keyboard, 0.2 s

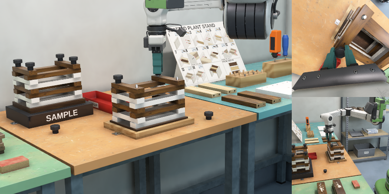R 34 303 1672, 0 100 0, -15 0 -99, 28. Base. Camera 1280, -1 23 97, 100 3 0

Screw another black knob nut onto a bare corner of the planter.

> z11
